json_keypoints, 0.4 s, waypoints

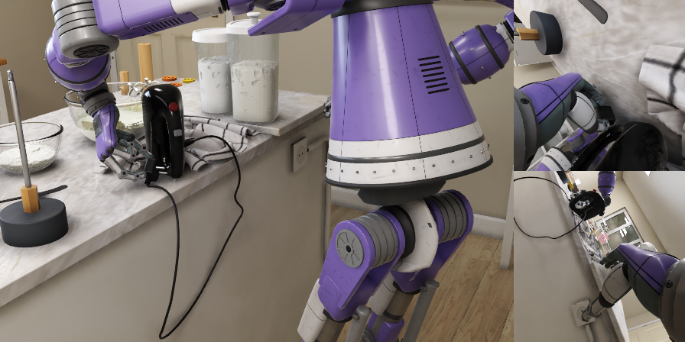R 333 -224 906, 64 16 -75, 30 85 43, 96, tips 15 -12 123, 21 106 124, 4 106 125, -13 107 122. L 343 314 899, -30 -72 -62, 55 -67 51, 32, tips 15 -21 124, 24 -65 125, 6 -72 125, -10 -43 56. Base. Camera -821 746 1346, 80 -49 -36, -53 -85 -2
{"right": {"points": [256.8, -243.3, 996.4, 315.9, -273.0, 880.8, 350.3, -174.4, 931.2], "thumb": [15.5, -12.3, 122.7], "index": [20.9, 105.6, 124.1], "middle": [3.8, 106.1, 125.4], "ring": [-12.7, 107.1, 122.0]}, "left": {"points": [379.4, 400.6, 973.0, 357.1, 296.4, 911.9, 328.6, 331.2, 885.3], "thumb": [15.1, -21.3, 124.1], "index": [23.6, -65.3, 124.5], "middle": [6.4, -71.8, 125.4], "ring": [-10.0, -42.8, 55.8]}, "base": [0.0, 0.0, 0.000]}

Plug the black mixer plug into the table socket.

{"right": {"points": [256.8, -243.3, 996.4, 315.9, -273.0, 880.7, 350.3, -174.4, 931.1], "middle": [3.7, 106.9, 125.3], "ring": [-12.6, 107.1, 122.0]}, "left": {"points": [379.5, 400.5, 972.8, 353.1, 301.3, 908.0, 332.6, 326.2, 888.9], "thumb": [15.2, -33.7, 121.9], "index": [23.3, -62.7, 123.9], "middle": [6.2, -62.0, 122.5], "ring": [-9.9, -42.5, 56.0]}, "base": [0.1, 0.1, 0.000]}
